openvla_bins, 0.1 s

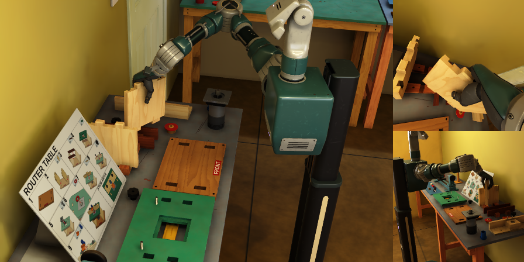R -189 -116 1904, -4 84 54, -83 -32 45, 12, tips 17 33 124, 21 61 125, 4 59 125, -13 57 122, -27 55 109. Base. Camera 1172, 3 -84 -55

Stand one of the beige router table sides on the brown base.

136 126 131 129 108 115 1 128 128 128 128 128 128 128 128 128 128 128 128 128 128 128 128 128 128
